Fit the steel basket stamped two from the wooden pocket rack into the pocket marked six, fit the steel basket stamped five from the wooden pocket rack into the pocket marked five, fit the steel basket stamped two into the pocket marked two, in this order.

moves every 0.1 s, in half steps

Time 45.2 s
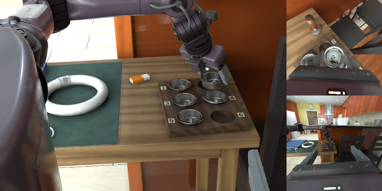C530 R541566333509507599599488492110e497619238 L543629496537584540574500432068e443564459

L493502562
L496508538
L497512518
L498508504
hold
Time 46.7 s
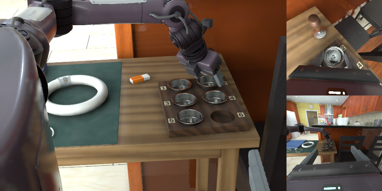C530 R541566333509507599599488492110e497619238 L542638506537584540574500432068e445566459

L499506498
hold
hold
L497498497500500500517
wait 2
L499498498
hold
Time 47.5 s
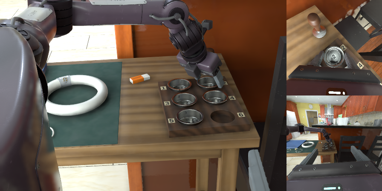C530 R541566333509507599599488492110e497619238 L542639506537584540574500432077e445566459

hold
hold
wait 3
L499486498
L497472497
L493454492
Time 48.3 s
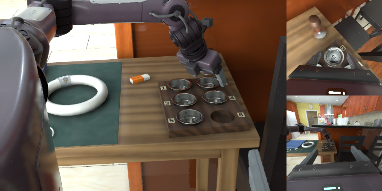C530 R541566333509507599599488492110e497619238 L542637506537584540574500432085e445565459

L486440483
L470434468
L457438453
L454446450
L459458456
